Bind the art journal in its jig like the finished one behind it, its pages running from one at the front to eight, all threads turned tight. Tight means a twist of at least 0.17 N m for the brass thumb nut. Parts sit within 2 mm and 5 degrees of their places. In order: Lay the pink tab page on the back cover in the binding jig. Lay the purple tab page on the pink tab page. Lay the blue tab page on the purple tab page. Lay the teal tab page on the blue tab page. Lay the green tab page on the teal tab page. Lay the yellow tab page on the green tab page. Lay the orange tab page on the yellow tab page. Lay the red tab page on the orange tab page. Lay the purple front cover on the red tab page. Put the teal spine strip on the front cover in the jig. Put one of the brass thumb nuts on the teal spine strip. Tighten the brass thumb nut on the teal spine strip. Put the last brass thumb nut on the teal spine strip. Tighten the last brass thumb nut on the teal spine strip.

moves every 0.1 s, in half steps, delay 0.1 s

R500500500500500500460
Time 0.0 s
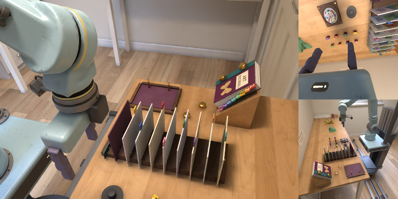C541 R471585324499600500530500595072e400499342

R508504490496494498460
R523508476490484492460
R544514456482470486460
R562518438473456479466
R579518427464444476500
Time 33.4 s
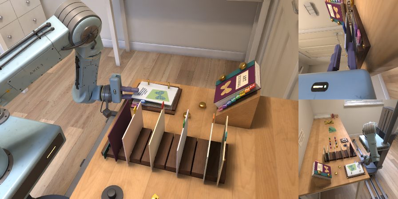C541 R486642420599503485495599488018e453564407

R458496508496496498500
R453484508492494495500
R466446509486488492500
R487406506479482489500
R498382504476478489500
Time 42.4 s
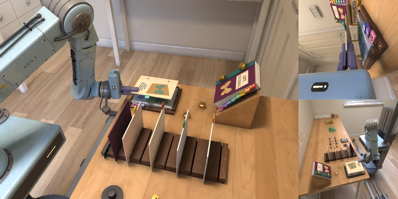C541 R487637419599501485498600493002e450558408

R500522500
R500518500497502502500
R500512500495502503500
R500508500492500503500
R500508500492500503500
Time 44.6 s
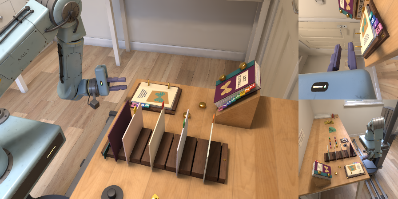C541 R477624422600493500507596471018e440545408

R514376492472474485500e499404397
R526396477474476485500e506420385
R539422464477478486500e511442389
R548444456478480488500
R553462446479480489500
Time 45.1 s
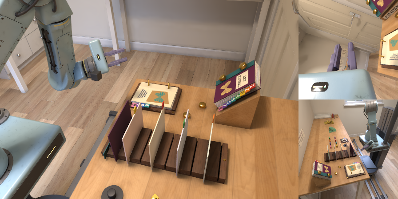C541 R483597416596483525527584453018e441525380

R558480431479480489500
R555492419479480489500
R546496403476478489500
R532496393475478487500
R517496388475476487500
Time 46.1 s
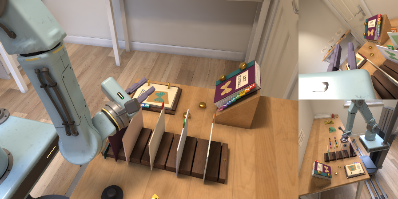C541 R502591362571486569567547442018e445522342

R543502391472474485500
R542514394473474486500
R536544407471474487500
R528576431470474486500
R516606464472474485500e566590480
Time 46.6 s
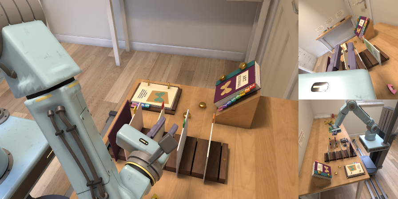C541 R512598334549500587585521452018e456536328

R506616499474476485500
R507600531475478487500
R511576548478482490500
R513542555484488493500
R510518550493494497500
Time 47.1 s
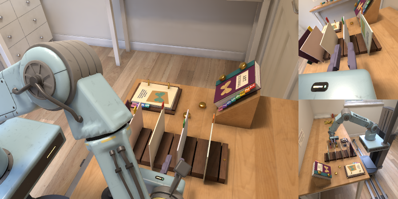C541 R515623339531516594595502469018e469553336

R504506540
R501504528
R500502514
R500500507
hold
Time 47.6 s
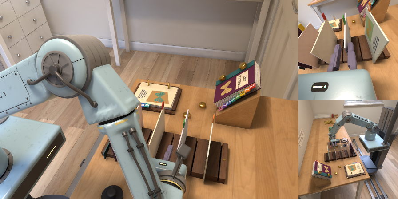C541 R516625346529517594595500470018e469554341

hold
hold
R500500500500500500482
hold
hold
hold
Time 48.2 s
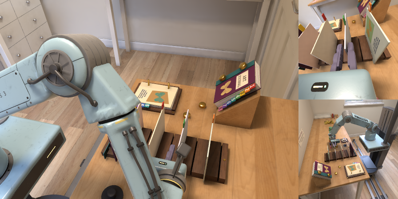C541 R516625347529517594595500470003e469553341

hold
hold
R502496499
R502484499
R500468500
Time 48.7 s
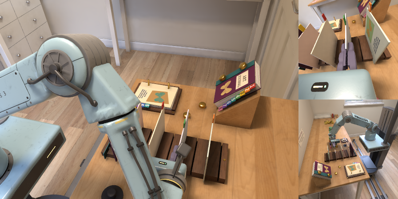C541 R516624347529517594595501470002e469552341

R500448500
R500430500
R499408498e462440512
R499392498503502501500
R500386500509508504500
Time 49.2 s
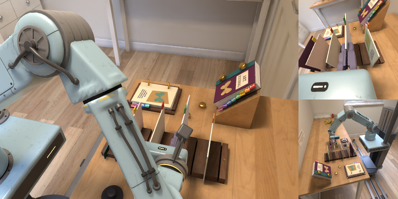C541 R516605347530517594595500470002e460538343

R498392508517514508500
R491414531526520512500
R481442557534528517500
R474480575535530518500
R468506586535530518500
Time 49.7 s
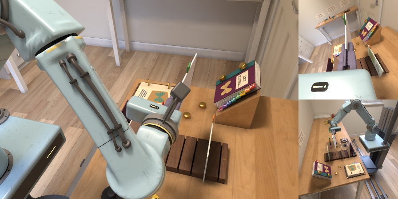C541 R513583355547501588587520454002e445522347

R469520587537528517500e483486541
R468520588537528517500
R469522587535528518500
R468522586535530518500
R472522583535530518500
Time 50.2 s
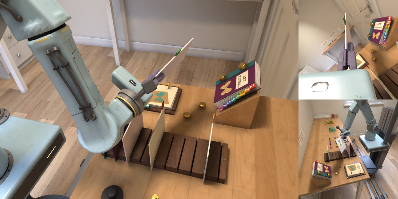C541 R505588380571484569566550444002e442520357

R474522582535528518500
R474522580534528517500
R475522577531526516500
R473522574530526514500
R468524569531526516500
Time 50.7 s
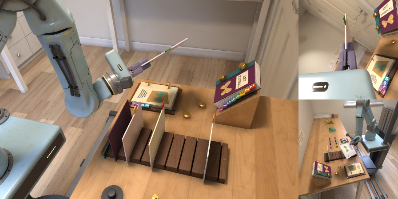C541 R497594402588479542541576450002e445525369

R467528565529526517500e508530566
R469540559529526517500e506538578
R472554553531528516500
R479574539532530518500
R487590525535530518500
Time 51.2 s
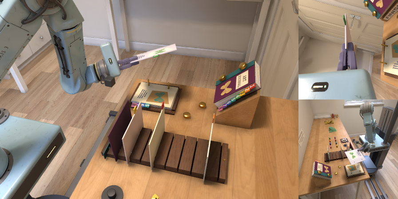C541 R489605419598486513518593468002e447537390

R495598508534530517500e512570568
R498594497529526517500e517566546
R499578494523520514500e516554530
R500558496517514508500
R502544499
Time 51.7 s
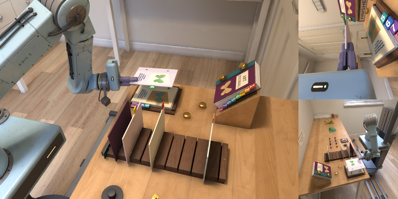C541 R487629420599500488499600492002e450553403

R500532500
R500516500
hold
hold
hold
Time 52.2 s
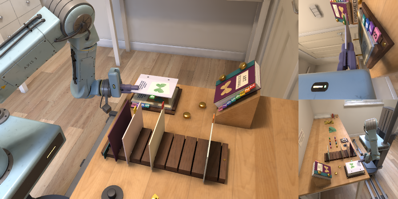C541 R487635420599501486498600494002e451557405

R498502501498502501500
R498508501497504502500
R498512501
R500512500
R500516500
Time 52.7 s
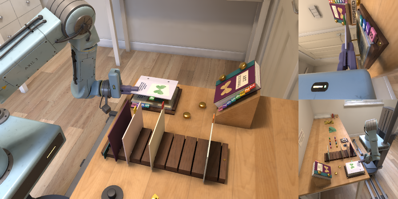C541 R487637420599502484497600493002e451558406

R500522500
R500520500494500501500e508520502
R500512500488500503500
R500506500
R500502500
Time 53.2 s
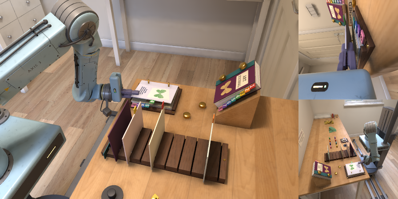C541 R487641420599502484496599487002e452562407

hold
hold
R500500500498500501512
hold
hold
hold
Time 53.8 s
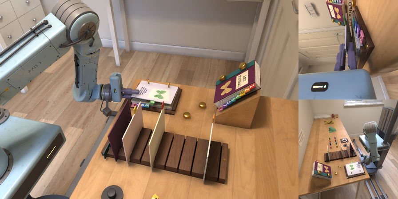C541 R487641420599503484495599487018e452562407

R498500501
R485500502
R472498504
R459494506496498498500
R454486510492492495500e461490536
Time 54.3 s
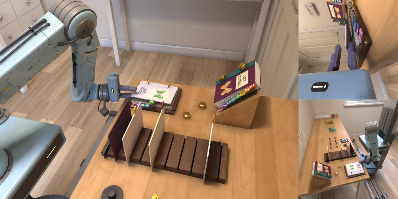C541 R483641421599502485496599486018e448561412

R466450509483484492500e466464514
R485410507475478487500e470430486
R497384507472474485500e464406468
R500376504469470484500e470398444
R506374491468470482500e488400413
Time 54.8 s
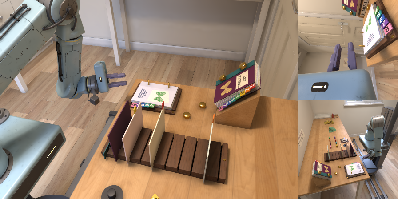C541 R477619423599491505510594467018e439541407

R518388477468470482500e502412390
R532416468471472483500e513434388
R544448461474476485500
R554468457475478487500
R555482440475478487500
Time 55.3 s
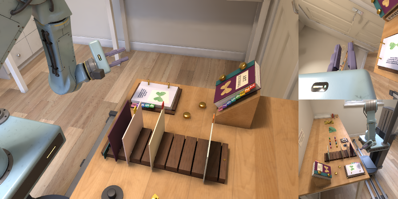C541 R485597416593482533534579448018e441525380

R554494420476478489500
R546500403476478489500
R531498391478478488500
R514496386476478489500
R495496383476478489500
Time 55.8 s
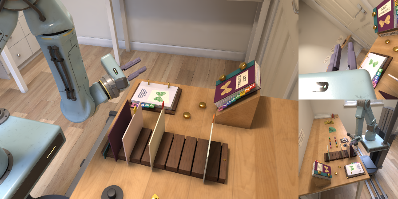C541 R496595390582482555553561441018e444522361

R474494387476478489500
R459494389476476489500
R443494397473474486500
R433498400470472486500
R445518404469470484500
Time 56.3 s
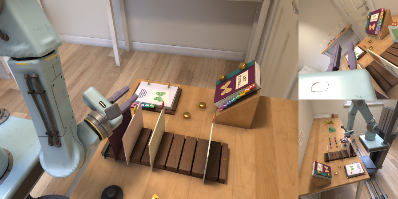C541 R486593359565490575572539443018e443520343

R468546407468468482500
R489582436466468483500e559564451
R495610473466468483500e574584475
R503610512469472484500e571582512
R509594541473474486500
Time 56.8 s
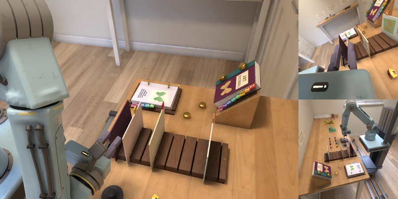C541 R479613342540507591591511459018e459538334

R511560552479480489500
R513532555487490494500
R508512547494496499500
R502506537
R499502522500500500500
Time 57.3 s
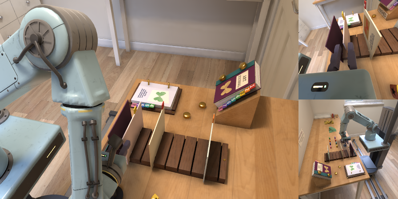C541 R481624355529517594595500470018e464544348

R499500510
hold
hold
R500500500500500500482
hold
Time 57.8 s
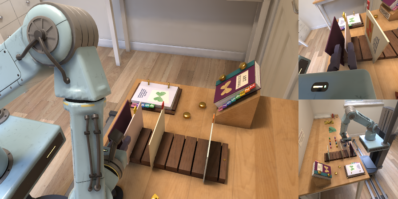C541 R481624357529517594595500470018e464544349

hold
hold
hold
hold
hold
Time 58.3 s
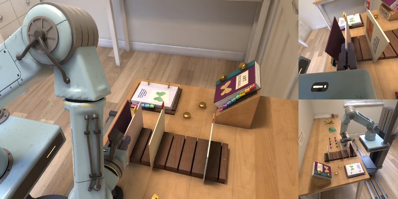C541 R481624357529517594595500470002e464544349

R500490500
R500474500
R500454500
R500436500
R500414500
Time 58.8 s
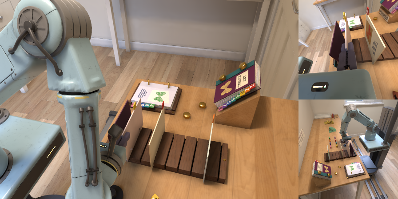C541 R481617357529518594595500470002e458535350

R500394500e423418513
R500392504513510506500e419422499
R504400510527522514500e422432480
R508430528537530517500e444454485
R513464558538532519500
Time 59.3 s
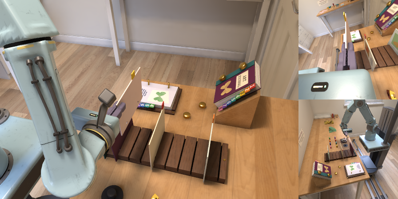C541 R482590359539508592591511460002e438516349

R520494574538532519500
R529512576538530519500
R539522577538530519500
R546528585538532519500
R537530590537532517500
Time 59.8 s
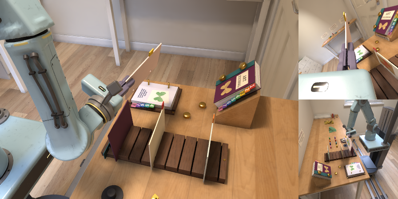C541 R490591379565487575571543445002e442519354

R524532591535530518500
R506530586535528518500e534538543
R492526578534528517500e533538541
R482524570531526516500
R477520557528524515500
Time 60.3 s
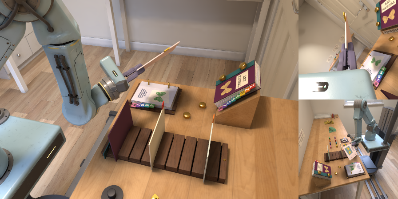C541 R493598403585479548546571448002e451529365

R474520549528524515500e536546520
R476524545528524515500e542556521
R486532542528526515500e526550550
R490542541528526515500e496534588
R494558536532528518500e474528613
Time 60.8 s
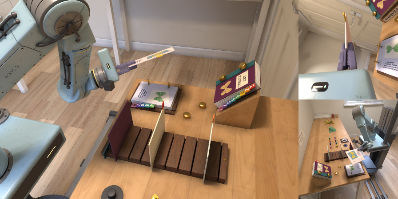C541 R487605416596483521524589462002e457541378

R499574524535532518500e465532618
R499582510537532517500e469536602
R499582498534528517500e486542568
R500570496526522515500
R500556496516516511500
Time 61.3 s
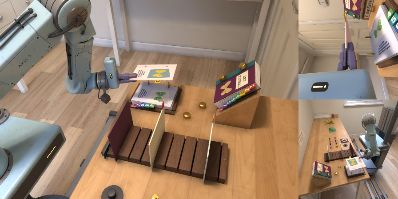C541 R487626420600497491502599489002e452552400

R501542497508508505500
R502532499503502501500
R500518500
hold
hold
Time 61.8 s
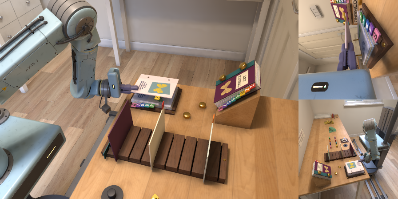C541 R487635420599501486498600494002e452557404

hold
R500502500498500501500
R499506503497502502500
R499510503
R498514501e507514503
R500518500
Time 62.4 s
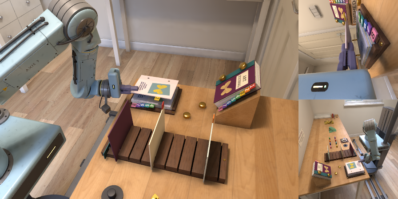C541 R487636420599502485497600493002e453559404

R502522499
R500516500494500501500
R500508500488500503500
R500502500490500504500
hold
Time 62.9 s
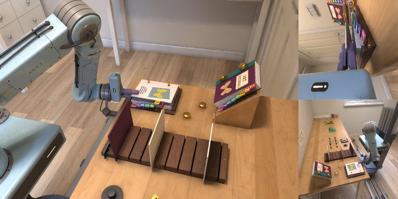C541 R487640420599502485496599487002e454562405

hold
R500500500502500499512
hold
hold
hold
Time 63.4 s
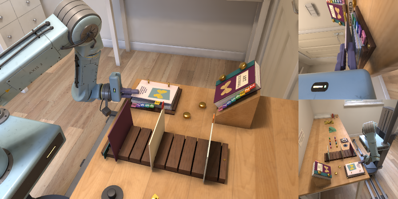C541 R487640420599503485495599487017e454562405

R498500501
R488500503
R474498504
R459496506496498498500e472494531
R453488508493494497500e459490540
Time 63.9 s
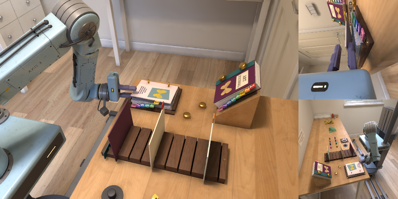C541 R483640421599502485496599487018e450562409

R465454508487488494500e447456528
R483414506480482491500
R496390505476480489500
R502380503474478485500e486406436
R508380495474476485500
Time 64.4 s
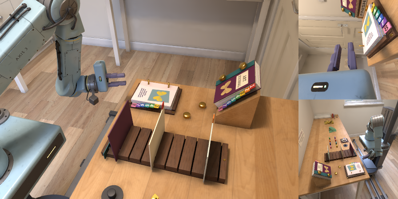C541 R477620423600493500507595471018e440542405

R520386483474476485500
R534408467475478487500
R546434457478480488500e516450386
R555454445479480489500e514464394
R558472434479480489500e511474408
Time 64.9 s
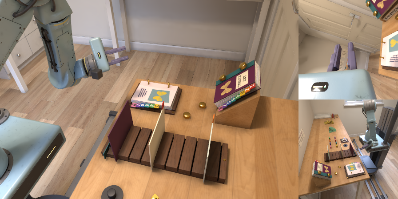C541 R485595415596484524526585453018e442524375

R560488425479480489500e508484422
R553496415479480489500
R543496407479480489500
R536496400478478488500
R533496397475476487500
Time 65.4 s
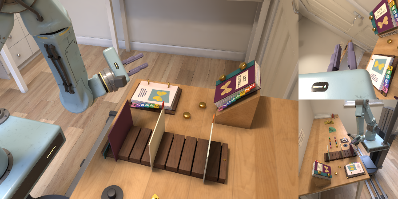C541 R499592392588482544543571444018e444521355

R535498398474476488500
R543498398473476486500
R550500398473474486500e513514442
R554500398473474486500e519522443
R554498398475476487500e525528449
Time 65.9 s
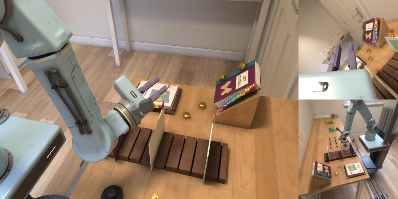C541 R511591363573485567564549441018e446524340

R555500400474476488500
R554502398474476488500
R554504398474476485500
R549528408474476485500
R542562427474478488500
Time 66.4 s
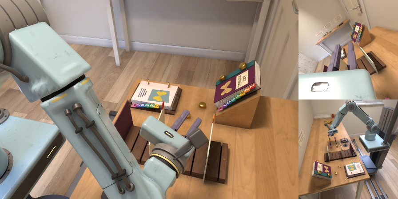C541 R526592335553496584582526449018e456537325

R528592454474478488500
R511612484474476485500
R506604517477478486500
R511584540478482488500
R512554554483486492500e529536550
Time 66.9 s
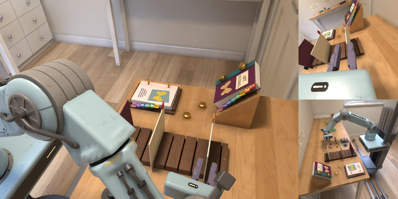C541 R531618329534512593594505465018e468559322

R513526555491492496500
R508510547
R501504532
R500502519
R499500510
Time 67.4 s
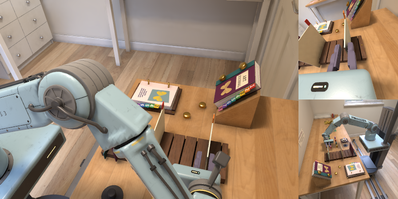C541 R533624341529517594595500470018e471560331

R499500503
hold
hold
R500500500500500500482
hold
hold
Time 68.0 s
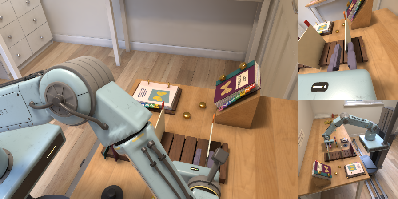C541 R533624342530517594595500470016e471560332

hold
hold
hold
hold
R500490500
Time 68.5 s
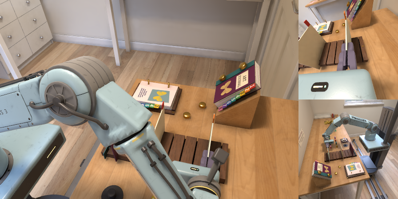C541 R533624342529517594595500470002e471560332

R500476500
R500456500
R500440500
R500416500
R500394500
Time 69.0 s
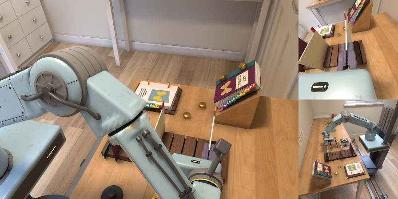C541 R533613342530517594595500470002e466551332

R500382500503502501500
R500380500507506503500
R491392515517514508500e454432517
R479410539530524514500
R467448565537528517500
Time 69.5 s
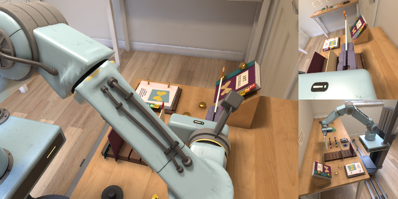C541 R532582344537510592592508462002e454531336

R456488581537528517500
R451514592535530518500
R448520594535530518500
R445522593535528518500
R448524591535528518500
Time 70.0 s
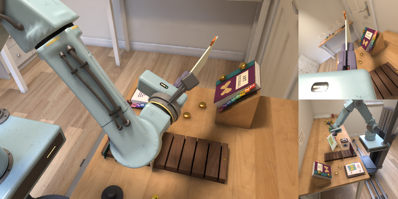C541 R519581368562489578575539446002e443520348

R449524588535528518500
R450522586535528518500e491496546
R452522582532528518500
R457520579531526516500
R462520571530524514500
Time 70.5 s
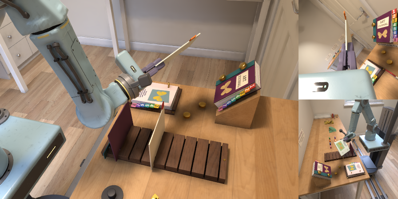C541 R505587391583480553551567446002e441519360

R460520572528524515500
R459520570527524514500
R460526568527524514500
R461538562528526515500
R460546558528526515500
